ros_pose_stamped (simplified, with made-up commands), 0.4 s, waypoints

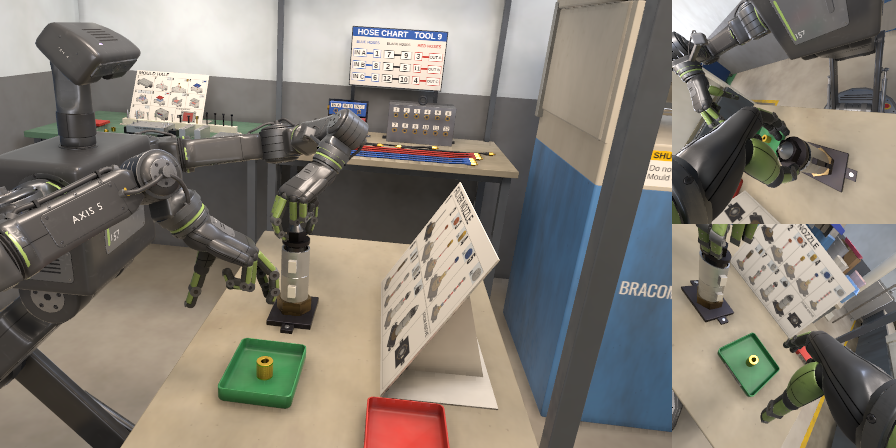R 375 -231 175, 0 0 -100, 92 38 0, 96, tips 15 -12 123, 24 105 124, 6 106 125, -10 40 66, -21 39 59. L 429 39 187, 0 0 -100, 71 70 0, 48, tips 15 -15 124, 24 -78 125, 6 -78 125, -10 -40 66, -21 -39 59. Base. Camera 581 -942 572, -7 94 -35, 99 10 6
right_pose: {position: {x: 0.3750, y: -0.2314, z: 0.1751}, orientation: {x: 0.556, y: 0.831, z: -0.001, w: 0.001}}
right_gripper: {position: 0.0960}
right_thumb: {thumb_x: 0.0150, thumb_y: -0.0123, thumb_z: 0.1230}
right_index: {index_x: 0.0237, index_y: 0.1054, index_z: 0.1243}
right_middle: {middle_x: 0.0061, middle_y: 0.1063, middle_z: 0.1253}
right_ring: {ring_x: -0.0101, ring_y: 0.0398, ring_z: 0.0663}
right_little: {little_x: -0.0211, little_y: 0.0388, little_z: 0.0594}
left_pose: {position: {x: 0.4293, y: 0.0388, z: 0.1872}, orientation: {x: 0.387, y: 0.922, z: -0.002, w: 0.000}}
left_gripper: {position: 0.0476}
left_thumb: {thumb_x: 0.0151, thumb_y: -0.0153, thumb_z: 0.1240}
left_index: {index_x: 0.0239, index_y: -0.0779, index_z: 0.1250}
left_middle: {middle_x: 0.0060, middle_y: -0.0779, middle_z: 0.1246}
left_ring: {ring_x: -0.0101, ring_y: -0.0402, ring_z: 0.0662}
left_little: {little_x: -0.0212, little_y: -0.0390, little_z: 0.0593}
base: {forward: 0.0000, left: 0.0000, turn_left: 0.000}

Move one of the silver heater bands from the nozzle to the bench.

right_pose: {position: {x: 0.3741, y: -0.2303, z: 0.1757}, orientation: {x: 0.556, y: 0.831, z: -0.001, w: 0.001}}
right_thumb: {thumb_x: 0.0149, thumb_y: -0.0120, thumb_z: 0.1231}
right_index: {index_x: 0.0238, index_y: 0.1054, index_z: 0.1243}
right_middle: {middle_x: 0.0054, middle_y: 0.1063, middle_z: 0.1253}
right_ring: {ring_x: -0.0102, ring_y: 0.0398, ring_z: 0.0669}
right_little: {little_x: -0.0208, little_y: 0.0388, little_z: 0.0594}
left_pose: {position: {x: 0.4288, y: 0.0391, z: 0.1870}, orientation: {x: 0.385, y: 0.923, z: 0.001, w: 0.000}}
left_gripper: {position: 0.0262}
left_thumb: {thumb_x: 0.0151, thumb_y: -0.0273, thumb_z: 0.1240}
left_index: {index_x: 0.0239, index_y: -0.0659, index_z: 0.1250}
left_middle: {middle_x: 0.0060, middle_y: -0.0669, middle_z: 0.1246}
left_ring: {ring_x: -0.0102, ring_y: -0.0405, ring_z: 0.0657}
left_little: {little_x: -0.0209, little_y: -0.0389, little_z: 0.0593}
base: {forward: -0.0007, left: -0.0002, turn_left: 0.000}
